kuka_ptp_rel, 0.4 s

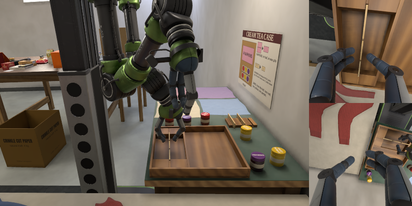R joints 42 -3 142 -19 -102 -160, 318 -471 295, 0 0 -100, -31 95 0, 25, tips 0 -22 146, 12 21 147, -12 21 147. L joints -73 14 81 -35 -84 -106, 283 -230 66, -7 0 -100, 100 0 -7, 26, tips 0 22 145, 12 -21 146, -12 -21 146. Torso joints 769. Base. Camera 279 -957 487, -6 93 -35, 100 5 -5

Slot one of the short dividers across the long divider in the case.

R: GRIP(26.2)
L: PTP_REL {A1 0.02, A2 -0.02, A3 1.12, A4 0.06, A5 -0.89, A6 -0.65}
L: GRIP(26.0)
